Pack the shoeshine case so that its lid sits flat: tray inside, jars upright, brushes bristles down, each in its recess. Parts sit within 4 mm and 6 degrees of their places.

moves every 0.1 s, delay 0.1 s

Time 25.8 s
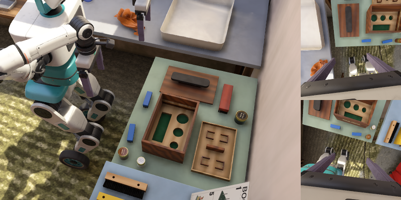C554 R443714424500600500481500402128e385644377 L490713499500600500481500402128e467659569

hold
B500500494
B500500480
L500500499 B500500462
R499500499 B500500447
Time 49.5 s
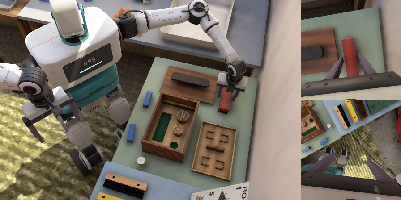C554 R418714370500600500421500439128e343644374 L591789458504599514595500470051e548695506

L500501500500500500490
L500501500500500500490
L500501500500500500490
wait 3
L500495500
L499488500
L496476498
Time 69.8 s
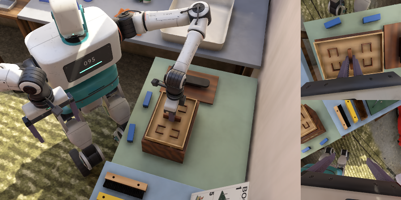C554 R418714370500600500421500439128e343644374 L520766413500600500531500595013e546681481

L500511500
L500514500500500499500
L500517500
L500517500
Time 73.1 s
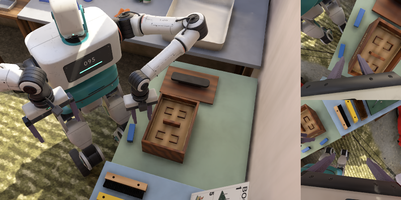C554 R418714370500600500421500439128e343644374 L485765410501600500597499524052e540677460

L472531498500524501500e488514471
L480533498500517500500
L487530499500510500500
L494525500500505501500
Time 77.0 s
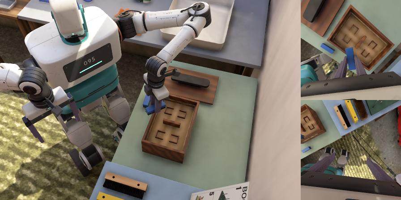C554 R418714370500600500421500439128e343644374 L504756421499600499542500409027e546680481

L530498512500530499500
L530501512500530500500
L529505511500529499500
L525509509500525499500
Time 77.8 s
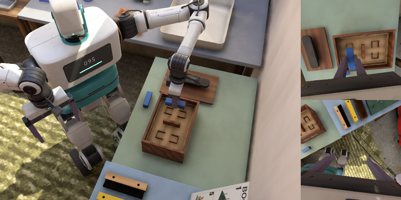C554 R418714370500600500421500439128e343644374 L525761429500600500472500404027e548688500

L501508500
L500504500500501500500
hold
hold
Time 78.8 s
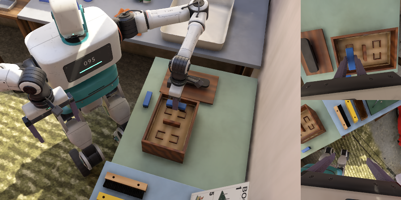C554 R418714370500600500421500439128e343644374 L525765429500600498469498405027e548690502

L500519499e501502498
L500519500
L500517501
L500513500
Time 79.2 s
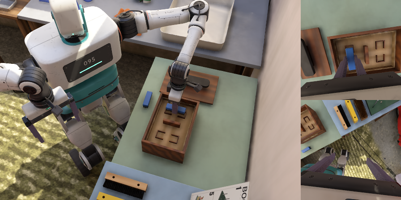C554 R418714370500600500421500439128e343644374 L525774429500600498469498405027e548692501

L500509499
L500506500
L500504500
hold
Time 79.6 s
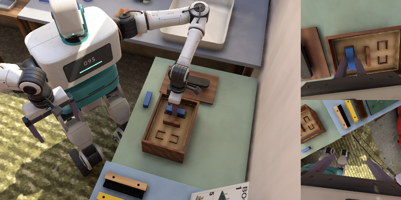C554 R418714370500600500421500439128e343644374 L525777429500600498469498405027e548693500

hold
hold
L500502500500500500510
L500502500500500500509
hold
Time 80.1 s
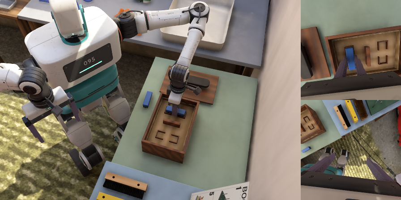C554 R418715370500600500421500439128e343644374 L525777429500600499469499405036e549693500

hold
L500496501
L500491501
L498484499500499500500
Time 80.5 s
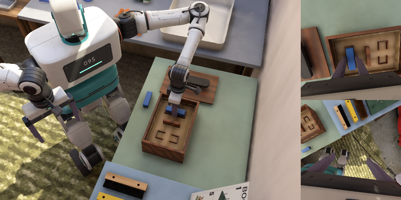C554 R418714370500600500421500439128e343644374 L525776429500600498469498405036e548694500

L495477498499496499500
L489476497499491496516
L481481496499484494500
L475486497500477492500e500484472
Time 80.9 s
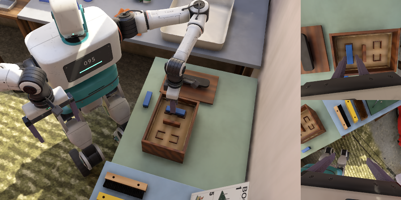C554 R418714370500600500421500439128e343644374 L522767428504600497478498402036e548691500

L472489499500473490500e498481462
L472492503501471490500e495482456
L474495507502470490500
L477496511503470490500
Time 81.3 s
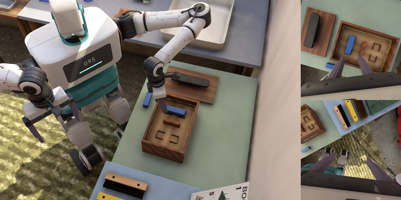C554 R418714370500600500421500439128e343644374 L510763429519598503518499402052e547683484

L478498514504471491500
L480500518505471491500
L481503522506470492500
L483505526507470493500e488498474
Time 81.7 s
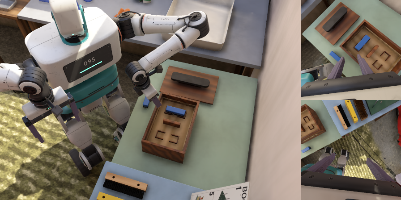C554 R418714370500600500421500439128e343644374 L501762436529594520558499419052e542679465

L485508530508470493500
L487513532508471494500
L488519534509472495500
L491525532508475497500
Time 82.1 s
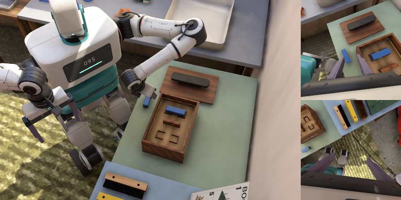C554 R418714370500600500421500439128e343644374 L494768451522586545590500456052e539682456

L494530526506481498500
L496530517504489499500
L498526508502495500500
L500519502500498500500
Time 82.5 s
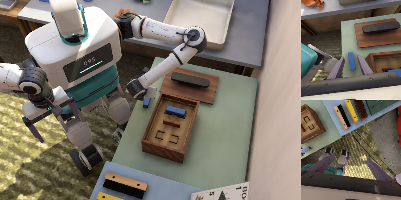C554 R418714370500600500421500439128e343644374 L492779458515582555597500474052e541690456

L500512500
L500506499
L500502499
hold
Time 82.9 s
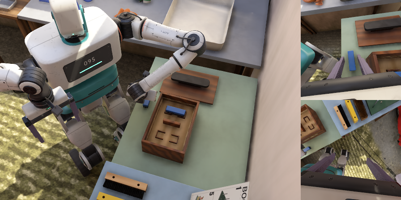C554 R418714370500600500421500439128e343644374 L492784459514583555597500475052e541694455

L500500500
hold
L500504500
L500512500
L501516500
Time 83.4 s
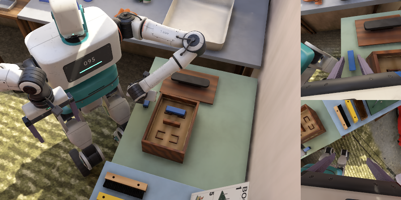C554 R418714370500600500421500439128e343644374 L492785459514583554597500475052e541695455

L501513500e497505495
L500508500500500500460
L500506500500501499460
L500505500500501500460
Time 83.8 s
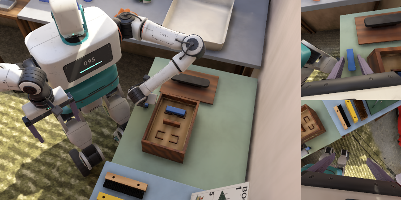C554 R418714370500600500421500439128e343644374 L492790459514582555597500475048e540697454

L500502500500500500463
hold
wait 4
L500496500
L499489500
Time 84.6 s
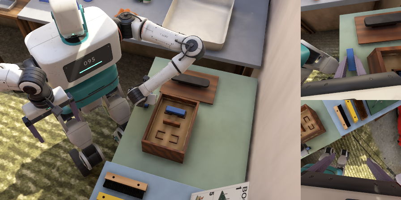C554 R418715370500600500421500439128e343644374 L492791459515582555597499474027e540698453

L500477500
L501466499500501500500
L503457493500505500500
L507453486500511500500
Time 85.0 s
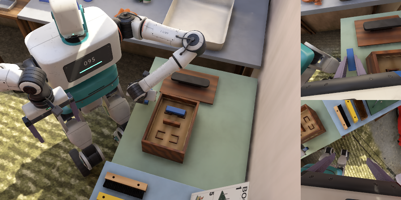C554 R418714370500600500421500439128e343644374 L493779458516583554596500473027e540689456

L511458476501520500500
L515466467501526500500
L516474463501529499500e482474482
L517481462500529499500e480471484
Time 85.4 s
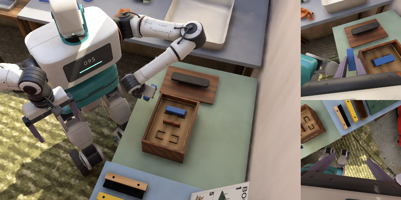C554 R418714370500600500421500439128e343644374 L497764449529583548586500449027e537681453

L517486461500530499500e483477488
L516489461500530500500e484477493
L515492461500530500500e487481496
L515493460500530500500e494490499
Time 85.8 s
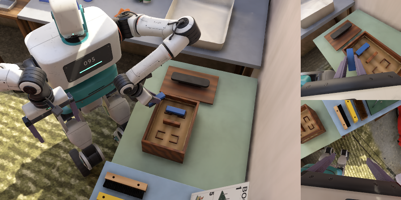C554 R418715370500600500421500439128e343644374 L504757432547582531556500417027e529670448

L514496460500530500500e499496501
L514499460499530500500e501498503
L513502461499529500500
L512503462500528500500
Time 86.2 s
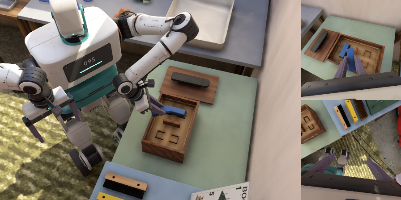C554 R418714370500600500421500439128e343644374 L511755412557582505509500400027e529667449

L510506467500524500500e509510506
L508508474500520500500e510511506
L505511481499515500500
L503512488499510500500
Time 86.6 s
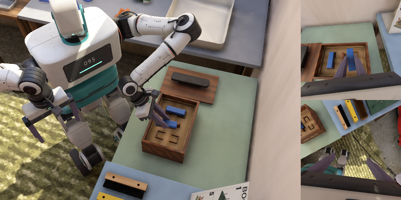C554 R418715370500600500421500439128e343644374 L515757400555582488478500402027e531670450

L501510494500505500500
L501508498
hold
L500501500
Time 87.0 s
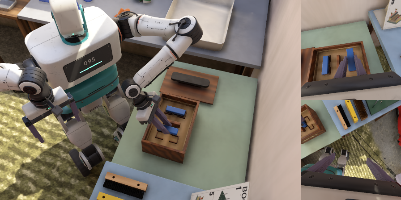C554 R418714370500600500421500439128e343644374 L516762397554582482469500405027e532673450

hold
hold
hold
L500508500
L500516500
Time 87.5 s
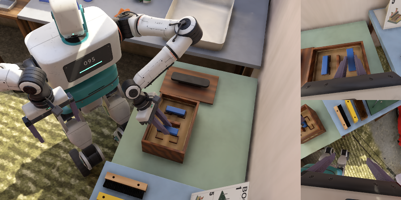C554 R418714370500600500421500439128e343644374 L516762397554582482469500405027e532673450

L500520501
L500520500
L499516500499501500500
L499511500
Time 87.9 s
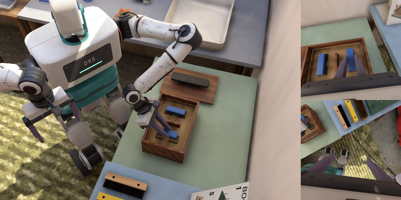C554 R418714370500600500421500439128e343644374 L516771397554582482469500405027e532679447

L500509501500500500500
L501507500
L500504500
hold
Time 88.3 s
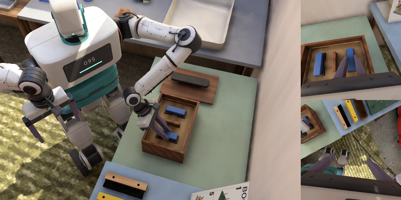C554 R418714370500600500421500439128e343644374 L516774397554582482469500405027e532681446

hold
L500500500
L500500500500500500510
L500500500500500500509
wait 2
L500499500
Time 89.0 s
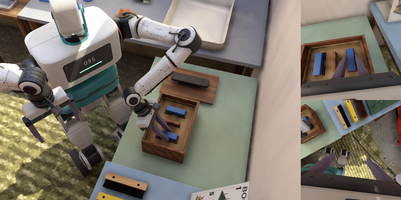C554 R418714370500600500421500439128e343644374 L515774397554582482468499405036e532681446

L500495500
L500489500
L501481503500497501500
L503476507500493501540
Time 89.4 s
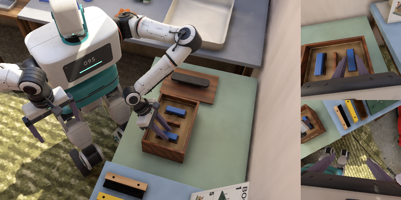C554 R418714370500600500421500439128e343644374 L515772397554582482469500405036e532679447

L506481515501487502500
L509487522501480503500
L511492528500474504500
L511494531500471504500e507497514
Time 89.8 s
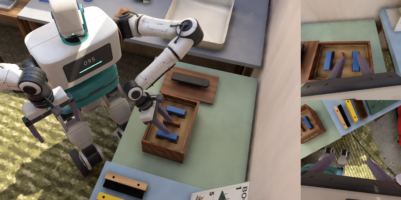C554 R418714370500600500421500439128e343644374 L518764404553584495492499400072e535675453

L510496532500470504500
L510497532500470504500
L510499532499470505500
L510499532498470504500
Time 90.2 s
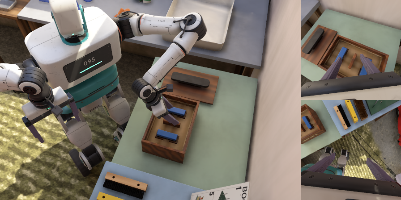C554 R418714370500600500421500439128e343644374 L523762418545588517536499407076e540676462

L509499531498470504500
L509500530498470503500
L509501530497470503500e509503533
L508501529497470503500
